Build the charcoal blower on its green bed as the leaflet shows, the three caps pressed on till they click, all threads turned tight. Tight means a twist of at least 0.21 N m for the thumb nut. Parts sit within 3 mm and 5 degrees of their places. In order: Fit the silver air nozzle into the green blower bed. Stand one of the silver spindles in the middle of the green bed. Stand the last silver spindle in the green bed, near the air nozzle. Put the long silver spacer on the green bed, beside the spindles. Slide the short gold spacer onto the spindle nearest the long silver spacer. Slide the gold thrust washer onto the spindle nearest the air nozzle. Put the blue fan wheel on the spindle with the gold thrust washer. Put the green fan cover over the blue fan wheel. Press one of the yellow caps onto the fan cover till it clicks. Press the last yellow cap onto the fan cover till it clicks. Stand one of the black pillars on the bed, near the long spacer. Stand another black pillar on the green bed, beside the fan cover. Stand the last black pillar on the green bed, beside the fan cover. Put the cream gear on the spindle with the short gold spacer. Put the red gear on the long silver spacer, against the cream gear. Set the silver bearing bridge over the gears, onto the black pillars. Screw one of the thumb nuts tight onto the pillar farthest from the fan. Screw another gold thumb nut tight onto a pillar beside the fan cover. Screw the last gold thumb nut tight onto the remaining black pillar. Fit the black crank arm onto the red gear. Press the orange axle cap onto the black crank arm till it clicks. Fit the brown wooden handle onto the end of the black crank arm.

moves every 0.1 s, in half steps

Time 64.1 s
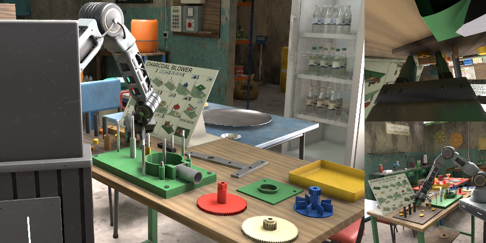C514 R453615641469574559411500454044e441509570

hold
hold
R500502500500500500495
hold
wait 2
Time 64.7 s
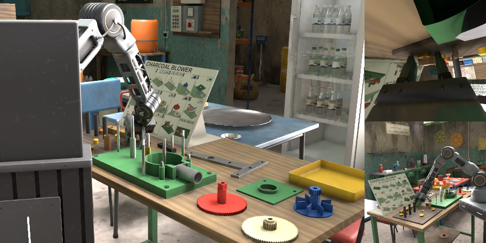C514 R453615641469574559411500454039e441509570

R499502502500500500495
hold
R500502500500500500495
hold
